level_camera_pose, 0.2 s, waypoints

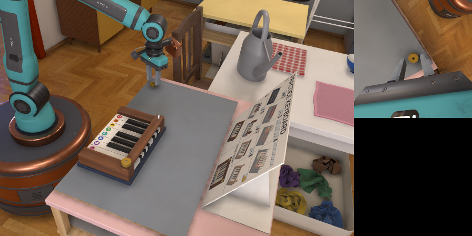R -45 689 1058, 0 100 0, -72 0 69, 38. Camera 731, 5 64 76, 100 -8 0
R489672515500600500428500569038

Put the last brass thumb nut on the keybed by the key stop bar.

R489676515500600500428500569038
